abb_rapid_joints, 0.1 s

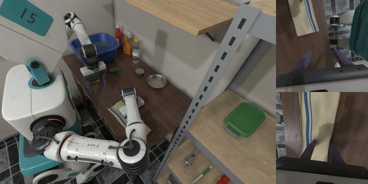R joints 108 42 -108 117 -89 75 -25, 433 -155 19, 16 2 -99, 98 14 16, 54. L joints 123 32 -97 126 -61 83 9, 297 88 122, 0 -1 -100, -99 -14 0, 88. Torso joints 194. Base. Camera 205 -567 769, 34 59 -73, 89 -46 5
T_ROB_R: MoveAbsJ [108.3,42.1,-108.3,117.1,-88.8,74.9,-24.7], vmax, fine, tool0;
T_ROB_R: g_MoveTo 53.5;
T_ROB_L: MoveAbsJ [123.5,32.0,-97.1,125.8,-60.8,82.6,8.5], vmax, fine, tool0;
T_ROB_L: g_MoveTo 88.1;
Set_torso [194.4];
Set_base [0.0,0.0,0.0];

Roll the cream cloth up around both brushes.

T_ROB_R: MoveAbsJ [108.2,42.3,-108.4,117.1,-89.1,74.7,-24.7], vmax, fine, tool0;
T_ROB_R: g_MoveTo 45.5;
T_ROB_L: MoveAbsJ [123.5,31.9,-97.1,125.8,-60.7,82.6,8.5], vmax, fine, tool0;
